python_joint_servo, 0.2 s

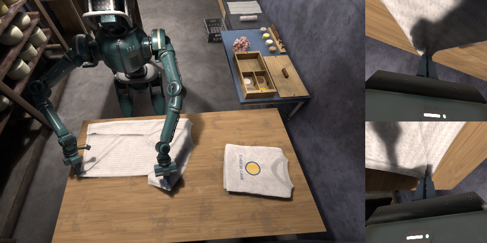R joints 82 42 -111 74 -120 38 -82, 645 -299 38, 57 -1 -82, 58 71 40, 4. L joints 81 14 -118 40 -120 27 -108, 765 205 66, 75 4 -66, -16 98 -12, 2. Torso joints 406. Base. Camera 989 292 1060, -52 2 -85, 7 100 -3
right.servo_j([1.437, 0.739, -1.933, 1.293, -2.087, 0.655, -1.434])
right.gripper.move(0.004)
left.servo_j([1.420, 0.250, -2.055, 0.697, -2.090, 0.470, -1.880])
left.gripper.move(0.002)
torso.move(0.406)
base.move(0.000, 0.000, 0.000)

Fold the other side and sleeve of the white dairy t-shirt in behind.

right.servo_j([1.442, 0.753, -1.932, 1.320, -2.108, 0.662, -1.414])
right.gripper.move(0.006)
left.servo_j([1.449, 0.297, -2.066, 0.804, -2.182, 0.489, -1.767])
left.gripper.move(0.000)
